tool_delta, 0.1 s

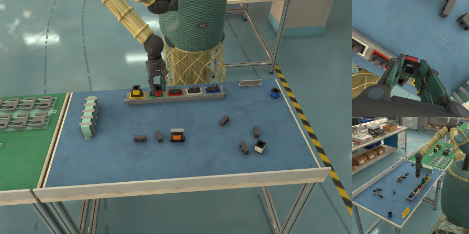R -121 890 1120, -1 100 -1, -93 -1 -37, 36. Base. Camera 1027, -3 70 71, 100 4 0

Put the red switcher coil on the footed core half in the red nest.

R479452492501500518495 B500500500
